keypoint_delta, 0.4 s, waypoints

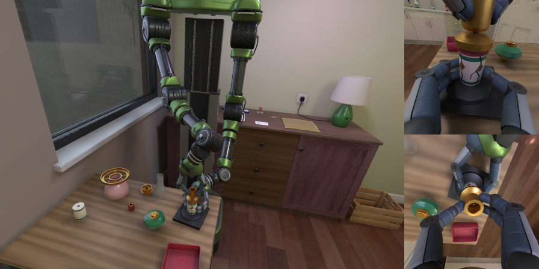R -8 532 630, 7 100 2, 99 -7 10, 22, tips 0 -18 144, 12 21 146, -12 20 146. L -4 619 634, -32 16 -94, -95 1 32, 33, tips 0 24 144, 12 -26 146, -12 -25 146. Base. Camera 1420, 2 41 91, 100 -6 0

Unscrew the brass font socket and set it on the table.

R506500493518498493464500530t500532481i500472487m500472487 L501506502515505495486505505t500478492i500520494m500519494 B500500500
